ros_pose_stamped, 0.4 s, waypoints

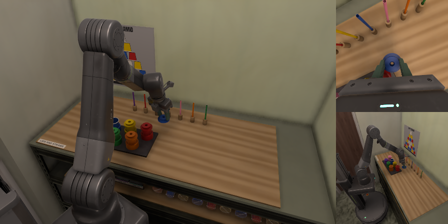R 580 106 125, 26 -2 -97, -6 -100 1, 40. Base. Camera -145 -439 826, 65 47 -60, 58 -82 -1
pose: {position: {x: 0.5800, y: 0.1061, z: 0.1249}, orientation: {x: 0.991, y: -0.030, z: 0.131, w: 0.007}}
gripper: {position: 0.0401}
base: {forward: 0.0000, left: 0.0000, turn_left: 0.000}

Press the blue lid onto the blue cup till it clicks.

pose: {position: {x: 0.5029, y: 0.2326, z: 0.1416}, orientation: {x: 0.992, y: -0.003, z: 0.130, w: 0.001}}
gripper: {position: 0.0352}
base: {forward: 0.0001, left: 0.0000, turn_left: 0.000}
